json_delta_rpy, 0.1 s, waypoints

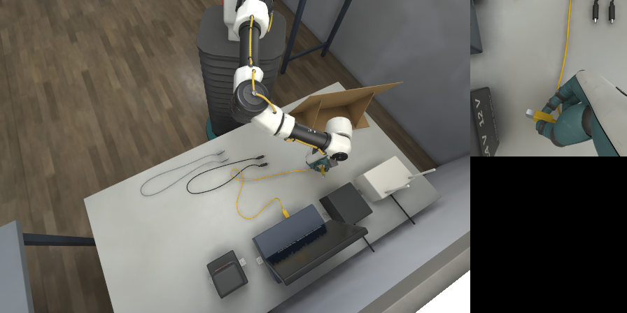R 357 -566 871, 59 -20 -78, -79 5 -61, 2, tips 16 34 125, 16 58 126, 6 45 63, -10 43 56, -22 42 51. Base. Camera 41 -893 1682, -4 38 -92, 99 12 1

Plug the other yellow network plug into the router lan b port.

{"arm": {"position": {"x": 37.1, "y": 13.0, "z": 5.9}, "rotation": {"roll": 0.8, "pitch": -5.6, "yaw": 3.3}, "grip": 0.00, "thumb": {"thumb_x": 2.0, "thumb_y": 14.0, "thumb_z": -4.0}, "index": {"index_x": 3.0, "index_y": -14.0, "index_z": -5.0}, "ring": {"ring_x": -0.1, "ring_y": 0.3, "ring_z": -0.1}, "little": {"little_x": 0.8, "little_y": -0.8, "little_z": 0.8}}, "base": {"forward": 0.5, "left": 0.5, "turn_left": 0.0}}
